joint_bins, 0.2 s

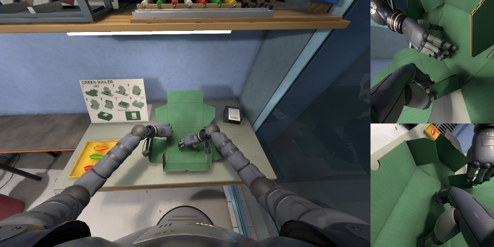R joints 25 13 -35 78 56 -69 -59, 495 -26 16, 2 3 -100, 12 99 3, 96, tips 15 -10 123, 21 105 124, 5 102 126, -13 107 122, -28 103 103. L joints 22 28 -36 95 47 -47 -70, 572 114 84, 63 6 -78, -7 100 3, 0, tips 15 -41 123, 21 -52 125, 4 -52 125, -12 -47 122, -27 -49 109. Torso joints 798. Base. Head 0 50. Camera 123 -1 705, 64 0 -77, 0 -100 0

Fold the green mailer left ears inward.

128 128 128 128 128 128 128 254 128 128 128 128 128 128 127 130 127 128 128 128 128 128 128 107 122 132 144 82 140 149 0 128 128 128 128 128 128 128 128 128 128 128 128 128 128 128 128 128 128 128 128 128
